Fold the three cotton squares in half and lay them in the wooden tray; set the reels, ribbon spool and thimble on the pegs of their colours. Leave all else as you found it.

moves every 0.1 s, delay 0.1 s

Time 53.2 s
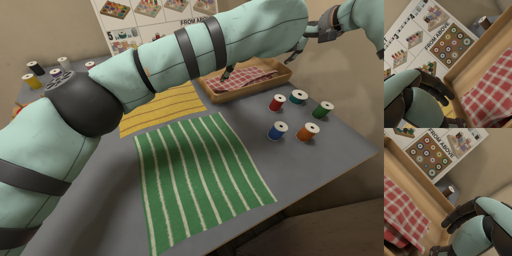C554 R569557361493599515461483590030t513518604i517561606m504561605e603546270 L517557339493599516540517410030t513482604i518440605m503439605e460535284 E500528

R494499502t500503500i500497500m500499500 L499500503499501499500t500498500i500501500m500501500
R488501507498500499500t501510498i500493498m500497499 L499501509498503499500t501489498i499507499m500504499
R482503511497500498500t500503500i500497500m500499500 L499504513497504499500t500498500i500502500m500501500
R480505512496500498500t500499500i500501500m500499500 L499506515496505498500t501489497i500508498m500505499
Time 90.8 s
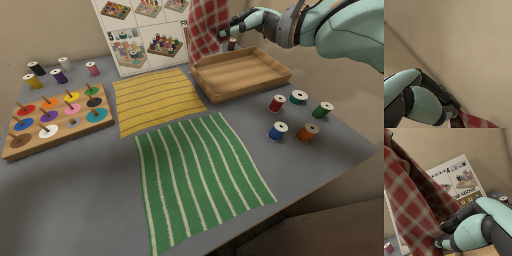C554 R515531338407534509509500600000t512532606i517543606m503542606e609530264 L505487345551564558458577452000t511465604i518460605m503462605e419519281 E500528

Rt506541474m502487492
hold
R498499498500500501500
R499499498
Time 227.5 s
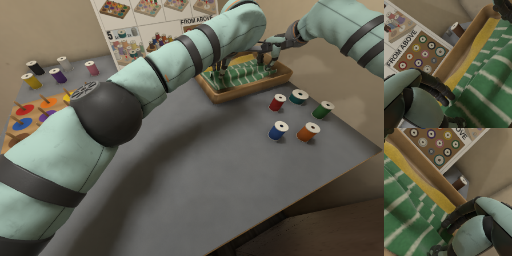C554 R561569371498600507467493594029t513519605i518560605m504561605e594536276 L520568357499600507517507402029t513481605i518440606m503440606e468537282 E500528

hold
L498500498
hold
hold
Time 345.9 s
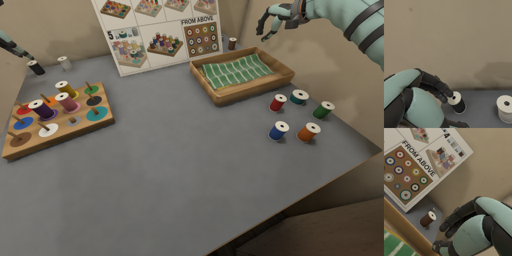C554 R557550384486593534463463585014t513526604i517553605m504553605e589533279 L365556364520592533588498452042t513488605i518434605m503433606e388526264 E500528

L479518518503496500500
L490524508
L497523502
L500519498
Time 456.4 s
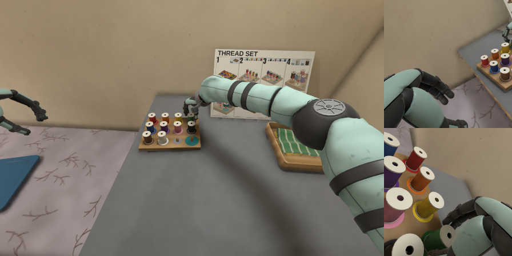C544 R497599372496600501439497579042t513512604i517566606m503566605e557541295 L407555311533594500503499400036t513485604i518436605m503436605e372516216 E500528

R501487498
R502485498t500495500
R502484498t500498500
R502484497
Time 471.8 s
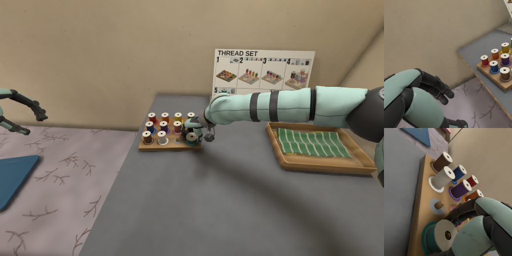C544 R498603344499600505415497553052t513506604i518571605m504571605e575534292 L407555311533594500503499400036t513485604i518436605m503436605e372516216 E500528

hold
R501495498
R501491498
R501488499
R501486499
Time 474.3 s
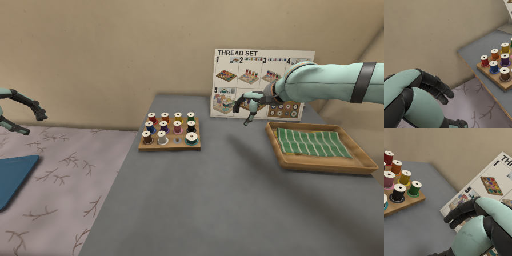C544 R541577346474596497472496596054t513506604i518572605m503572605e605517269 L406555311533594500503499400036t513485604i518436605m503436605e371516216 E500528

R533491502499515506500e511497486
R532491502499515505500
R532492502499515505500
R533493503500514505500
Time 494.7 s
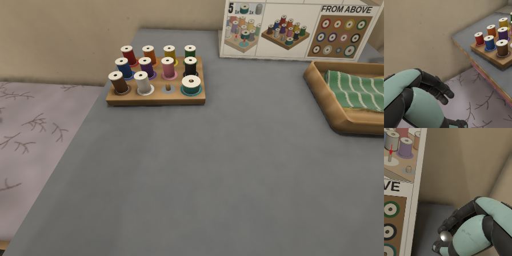C557 R635547354461585536556491582011t513525604i518548605m503551605e619531250 L406537285532595501504499400036t513485604i518436605m503436605e381497188 E500528

R482494475494498500500i499495498
R476494470493497500500
R473495469492497499500
R472495471491498499500
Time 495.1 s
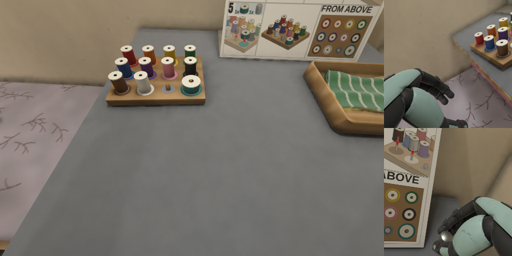C557 R626545342461588527554498584011t513526604i518547605m503551605e625526237 L406537285532595501504499400036t513485604i518436605m503436605e381497188 E500528

R471496475493498500500
R470498479495497500500
R468498481
R467498482499498501500
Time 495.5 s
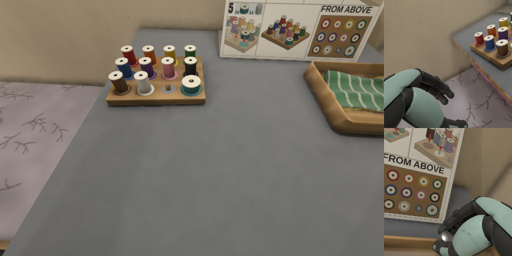C557 R614544332461590518552505586011t513526604i518547605m503551605e627522230 L406537285532595501504499400036t513485604i518436605m503436605e381497188 E500528

R466498483499498501500
R464497485
R462497486500498500500
R462498487
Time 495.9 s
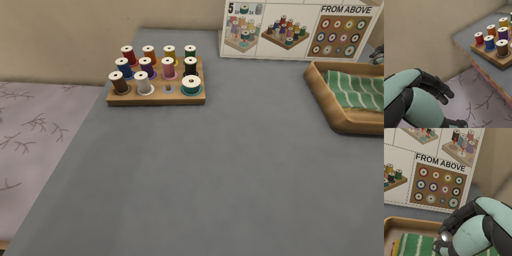C557 R598544325461590517550505586011t513526604i518547605m503551605e627520227 L406537285532595501504499400036t513485604i518436605m503436605e381497188 E500528

R462498487
R461498488500498501500
R460498489
R460498489
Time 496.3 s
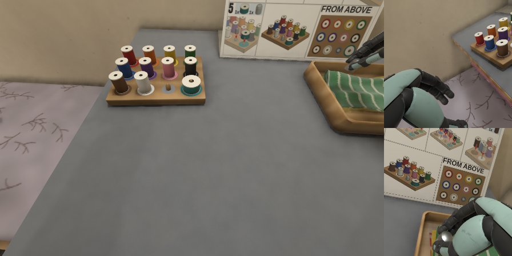C557 R581544320460590517548505587011t513526604i518547605m503551605e626521231 L406537285532595501504499400036t513485604i518436605m503436605e381497188 E500528

R460499489499498500500
R460499490e493506524
R461498490500498501500
R461498490
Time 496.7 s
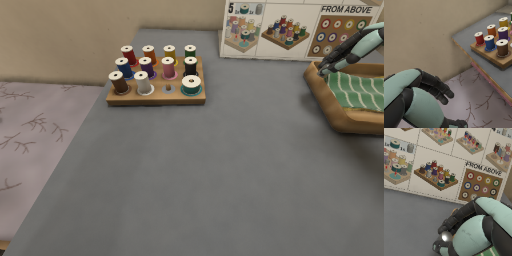C557 R563544315460590515547505588011t513526604i518547605m503551605e623523240 L406537285532595501504499400036t513485604i518436605m503436605e381497188 E500528

R462498490500498500500i500496499m501495498
R462498490
R461499490500498500500
R461499489500498501500
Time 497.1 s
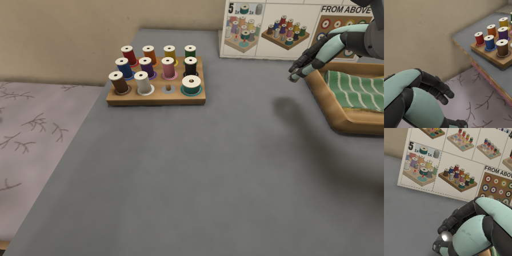C557 R546544311460590515545505589011t513526604i518548605m504551605e616524253 L406537285532595501504499400036t513485604i518436605m503436605e381497188 E500528

R462499489500498501500
R462499490500498500500
R461499491500498500500
R461500492500498501500
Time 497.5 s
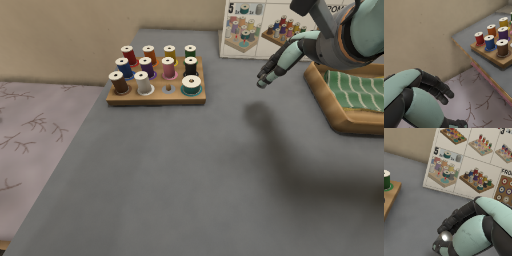C557 R531544308460590514542505590011t513526604i518548605m504551605e609522262 L406537285532595501504499400036t513485604i518436605m503436605e381497188 E500528

R462500495500498501500
R462499497500498500500
R461500499
R461500502500499501500
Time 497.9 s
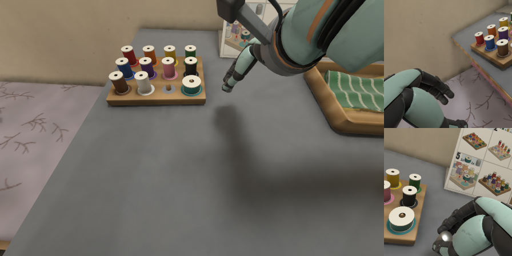C557 R511545306459591512540506592011t513526604i518548605m504551605e590518274 L406537285532595501504499400036t513485604i518436605m503436605e381497188 E500528

R461500505
R461501507e460505516
R464503509e462509514
R469504511
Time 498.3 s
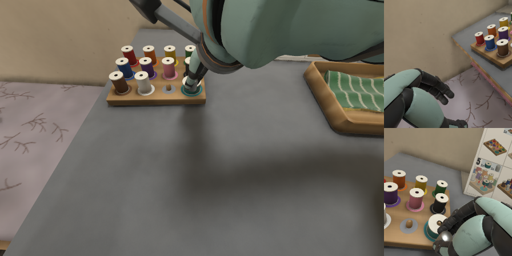C557 R495546308459591511539506592011t513526604i518548605m504551605e578518279 L406537285532595501504499400036t513485604i518436605m503436605e381497188 E500528

R478505515
R486506519
R492505518
R496504514
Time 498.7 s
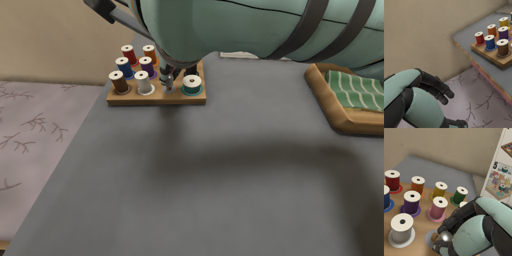C557 R484549316459591511539506592011t513526604i518548605m504551605e566522283 L407537285532595501504499400036t513485604i518436605m503436605e382497188 E500528

R499502508
hold
hold
hold
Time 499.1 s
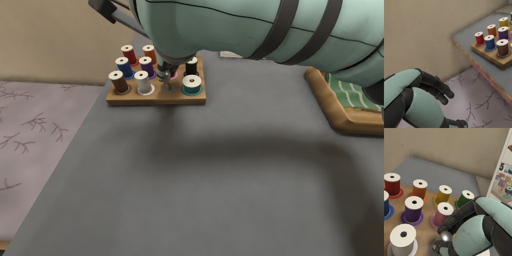C557 R483550319459590512539506592011t513526604i518548605m504551605e565524283 L407537285532595501504499400036t513485604i518436605m503436605e382497188 E500528

R501498499
hold
R502498500
hold
L501498499
R501498499
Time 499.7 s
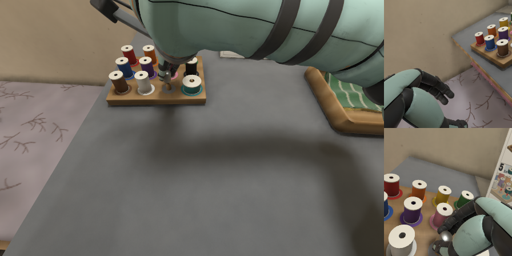C557 R483550319458590512539506592011t513526604i518548605m504551605e565524283 L407537285532595501504499400036t513485604i518436605m503436605e382497188 E500528

Rm500494497
R501498499501500499500
R500498498501501496500
R500499497502502494500
R499499497503503492500
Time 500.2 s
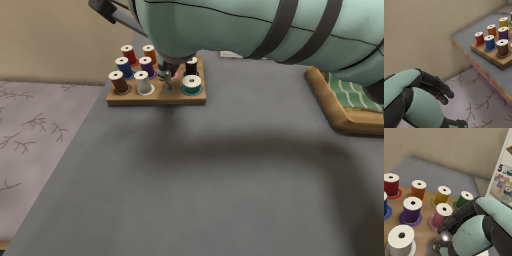C557 R483550319462592513540503592011t513526604i518547605m504551605e563522283 L407537285532595501504499400036t513485604i518436605m503436605e381497188 E500528

R499499498503502492500
R500500498501501495500
R501501499
R502503499
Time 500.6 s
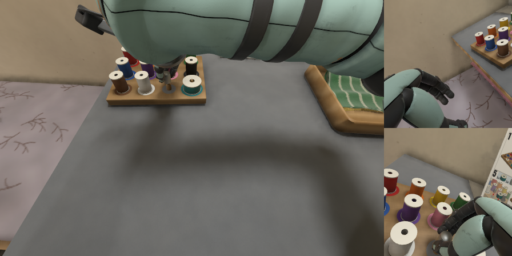C557 R483551319471594517542497591011t513526604i518547605m504551605e560519283 L407537285532595501504499400036t513485604i518436605m503436605e382497188 E500528

R501503499
R501503499
R501503499
R501503499
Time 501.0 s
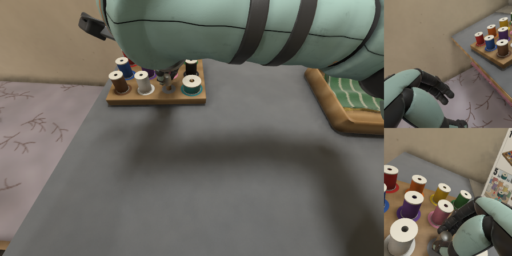C557 R483553319471594516542497591011t513526604i518547605m504551605e560520283 L407537285532595501504499400036t513485604i518436605m503436605e382497188 E500528

R501502498
R501502498
R501502499
R501502499
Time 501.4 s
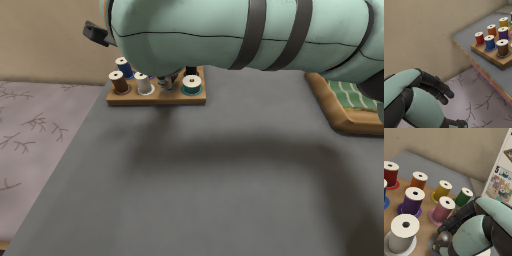C557 R483554319471594516542497590011t513526604i518547605m504551605e560521283 L407537285532595501504499400036t513485604i518436605m503436605e382497188 E500528

R501502499
hold
hold
hold
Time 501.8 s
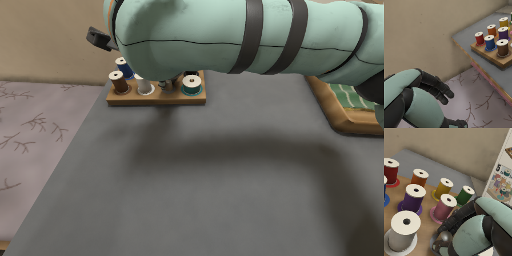C557 R483556319471594516542497591011t513526604i518547605m504551605e560522284 L407537285532595501504499400036t513485604i518436605m503436605e382497188 E500528

Rt500504499i500498499m500497499
Rt500501500i500499500m500499500
Rt500499500i500501500m500501500
Rt500499500i500502500m500502500
Rt500498500i500503500m500502500
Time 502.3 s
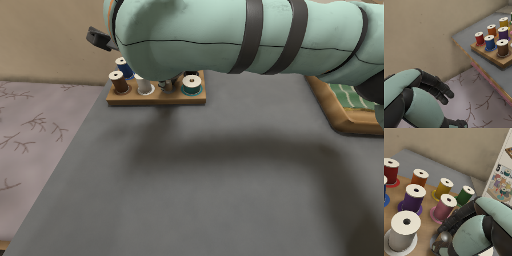C557 R483556319471594516542497591013t513524604i518548606m504552605e560522284 L407537285532595501504499400036t513485604i518436605m503436605e382497188 E500528

Rt500497500i500503500m500503500
Rt500494500i500510500m500507500
Rt500496500
Rt500498500
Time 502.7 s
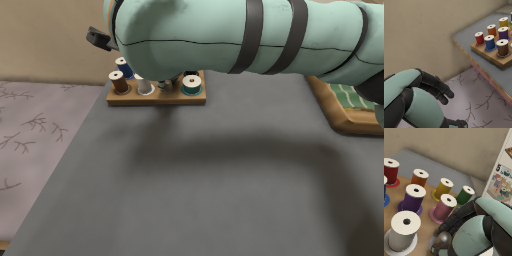C557 R483556319471594516542497591021t513521604i518553605m504556605e560522284 L407537285532595501504499400036t513485604i518436605m503436605e382497188 E500528

hold
hold
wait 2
R501496499
R501492499
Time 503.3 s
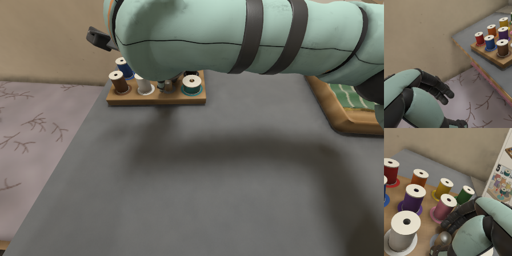C557 R483556319471594516542497591028t513519604i518559605m504560605e560522283 L407537285532595501504499400036t513485604i518436605m503436605e382497188 E500528

R501489498
R501487498
R501484498
R501482499e498497499
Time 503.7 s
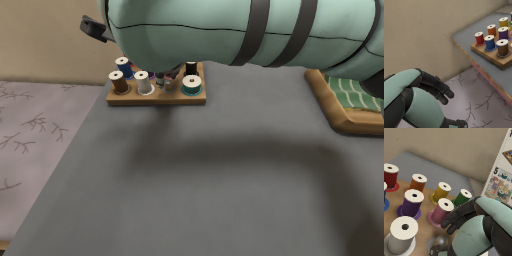C557 R483551318471594516542497591028t513519604i518559605m504560605e560518283 L407537285532595501504499400036t513485604i518436605m503436605e382497188 E500528

R501481499
R501483499
R501489499
hold
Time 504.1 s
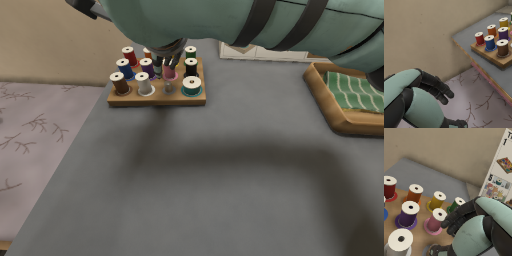C557 R483545319471594516542497591028t513519604i518559605m504560605e559516282 L407538286532595501504500400036t513485604i518436605m503436605e381497188 E500528

hold
hold
R506494490t500495500i499506500m500505500 Lt500506500i500494500m500494500
R513489482t500489500i499511500m500511500 Lt500511500i500489500m500489500
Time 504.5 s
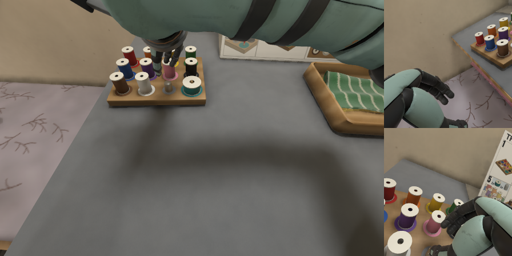C557 R484544317471594516542497591030t513518604i518561606m503561605e560515282 L407537285532595501504499400038t513486605i518435605m503435605e381497188 E500528

R520486476t500484500i500516500m500515500 Lt500516500i500484500m500484500
R526486473t500482500i500517500m500517500 Lt500518500i500483500m500483500
R530489474499498499500t500482499i500517499m500518499 Lt500516499i500486499m500484500
R531492477498496498500t500486499i500513499m500515500 Li500492499
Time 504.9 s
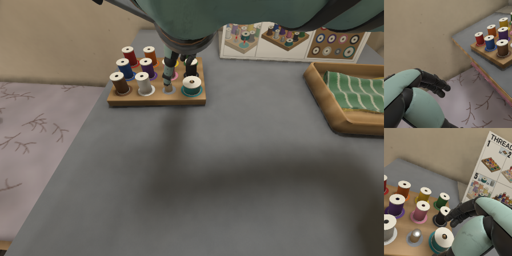C557 R493539308471594517542497591065t513501605i518579606m503578606e568510279 L407537285533595501504499400074t513504605i518416606m503418606e381497188 E500528

R533494479498496497500t500491499e531500491
R534495480498495496500i500503499
R535495481498495496500
R537494481498495497500
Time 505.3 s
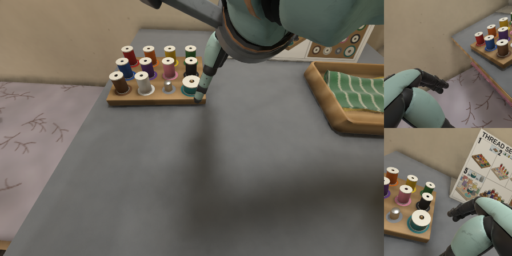C557 R509537298474596513534497594081t513490603i518587605m503590606e586507272 L407537285533595501504499400081t513510603i518412605m503410606e381497188 E500528

R538495482498495497500
R539496483498495497500
R541497485498495496500e539511476
R543497486498495496500e539515473
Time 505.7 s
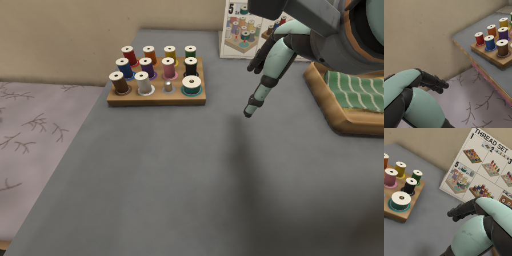C557 R526536291477597509527497596081t513489603i518587605m503590606e603509262 L406537285533595501504499400081t513510603i518412605m503410606e381497188 E500528

R544497487498495497500
R544497489498495497500
R541498491498496497500
R535499493498497497500
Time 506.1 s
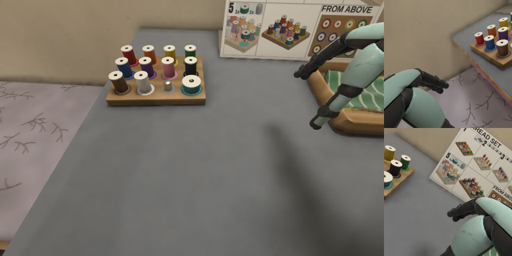C557 R544535286480598505519498598081t513489603i518587605m503590606e618514245 L406537285532595501504500400081t513510603i518412605m503410606e381497188 E500528

R527498496498497498500
R519498498499498498500
R511499498
hold
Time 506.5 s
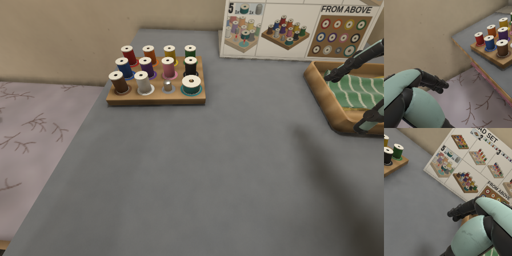C557 R553535285483598503516499599081t513489603i518587605m503590606e624515234 L406537285532595501504499400081t513510603i518412605m503410606e381497188 E500528

hold
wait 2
R500498499
R499499499
hold
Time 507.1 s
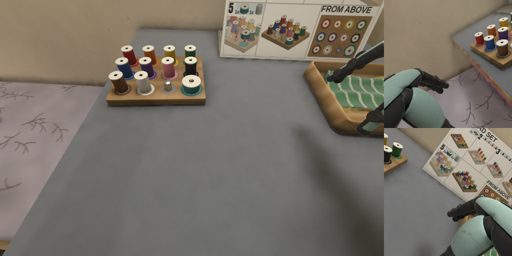C557 R553535285483598503516499599081t513489603i518587605m503590606e624515235 L406537285532595501504499400081t513510603i518412605m503410606e381497188 E500528

hold
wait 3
R500498499 L500498499
R500493498e500496500 L500493498e497496502
R500485497501500500500e500488497 L500486497501500500500e496489501
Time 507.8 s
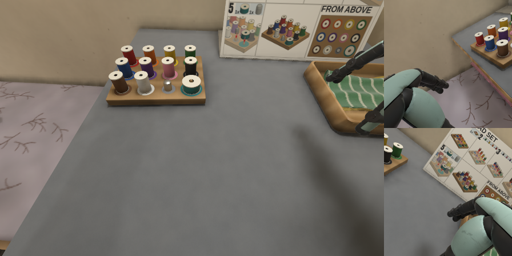C557 R553535286483598503516500599081t513489603i518587605m503590606e623515235 L406537286532595501504499400081t513510603i518412605m503410606e381498188 E500528

R500478496e500480494 L500478496e494481501
R500474496501500500500e499476495 L500473496e493477502
R500472498e498475496 L500472497501500500500e493476503
R500476499e498476496 L500477499e493477504
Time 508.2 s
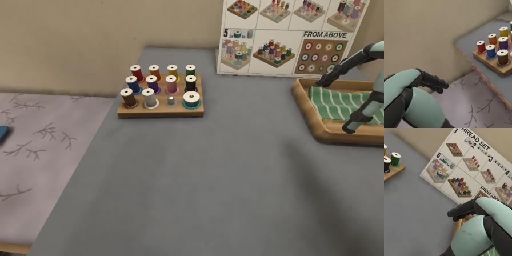C553 R553538292483598505516498599081t513489603i518587605m503590606e623518239 L406539292532595502503501400081t513511603i518412605m503410606e379502195 E500528

R500479499e499477495 L501480500e493477505
R500478500e499477495 L501478500e493477505
R501478500e499477495 L500478499e493478504
R500480499e499477495 L500480499e493479504
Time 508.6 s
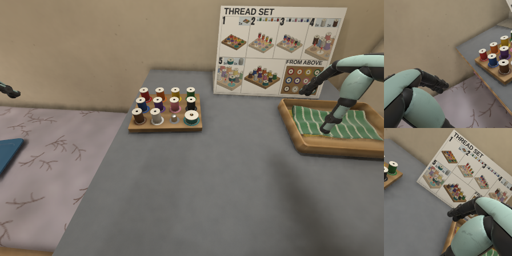C549 R553542299483598505516498599081t513489603i518587605m503590606e623523244 L407544299533594502503501400081t513511603i518412605m503410606e377507202 E500528

R500480499e498477496 L500481499e493480505
R500480500e498477496 L500480500e493481506
R500481501e498478496 L500480500499500500500e493482506
R501482501500500500500e498479497 L500482500e493484507
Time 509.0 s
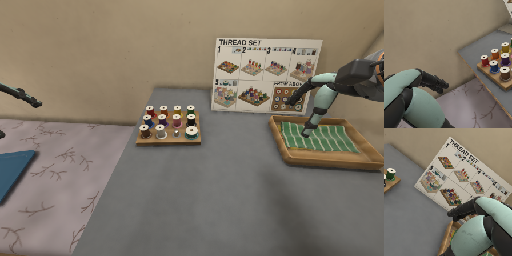C545 R553549308483598505516498599081t513489603i518587605m503590606e622527250 L406550308533594502503501400081t513511603i518412605m503410606e374512212 E500528

R501487501499500500500e499481497 L500487501e493486506
R500494501e499488499 Le495493505
R500499500 L501499500
hold
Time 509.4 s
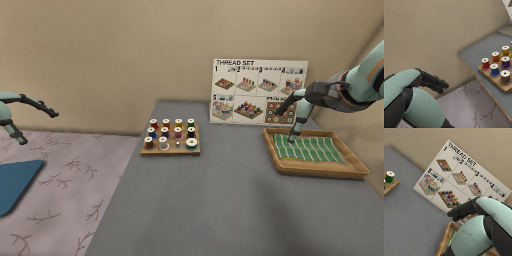C542 R553556315483598503516499599081t513489603i518587605m503590606e621529255 L407557315533594501503500400081t513511603i518413605m503410606e372517220 E500528

hold
hold
L500497497500500500500
hold
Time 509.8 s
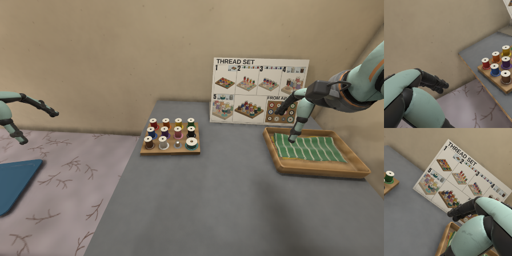C543 R553555314483598504516499599081t513489603i518587605m503590606e621529254 L407557314533594501503500400081t513511603i518413605m503410606e372516219 E500528

hold
hold
hold
hold
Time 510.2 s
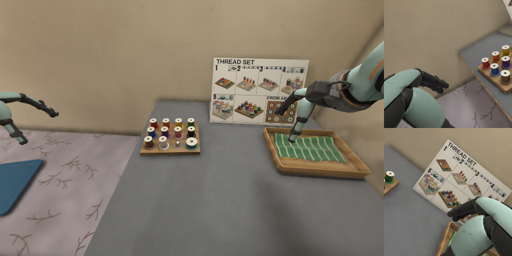C543 R553555314483598504516499599081t513489603i518587605m503590606e621529254 L406557314533594501503499400081t513511603i518413605m503410606e372516219 E500528

hold
hold
hold
hold
